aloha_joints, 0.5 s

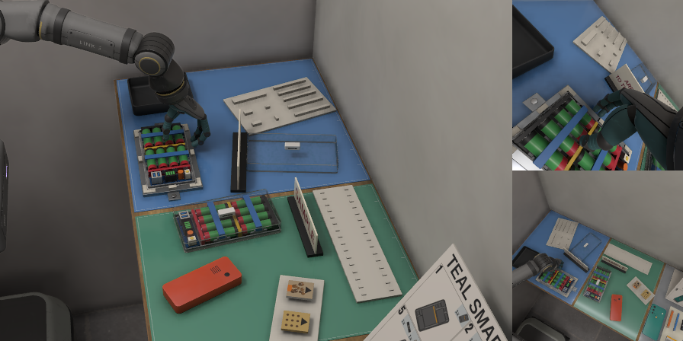R joints -30 36 -50 81 35 60 -24, 553 -20 36, -33 0 -94, 94 0 -33, 46, tips 12 10 104, 18 68 105, 3 69 106. Torso joints 392. Base. Camera 435 -1280 1043, 16 74 -66, 98 -21 1
[-0.524, 0.625, -0.874, 1.405, 0.611, 1.044, -0.421, 0.57, 0.012, 0.010, 0.104, 0.018, 0.068, 0.105, 0.003, 0.069, 0.106, 0.392, 0.000, 0.000, 0.000]

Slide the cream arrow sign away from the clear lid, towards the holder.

[-0.550, 0.532, -0.919, 1.375, 0.595, 0.953, -0.362, 0.30, 0.013, 0.021, 0.104, 0.018, 0.059, 0.105, 0.003, 0.062, 0.105, 0.392, 0.000, 0.000, 0.000]
